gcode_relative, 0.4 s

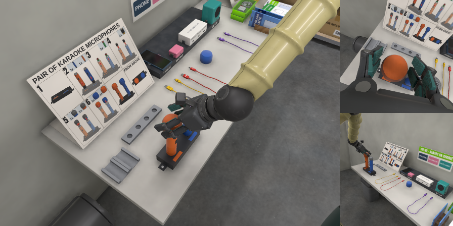R 640 193 209, 62 30 -72, 43 -90 -1, 72. Base. Camera 287 469 815, 49 -38 -79, -61 -79 1

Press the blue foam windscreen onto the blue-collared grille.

G91 G1 X5.2 Y-8.5 Z62.8 A0.0 B0.0 C-1.0 S75.7
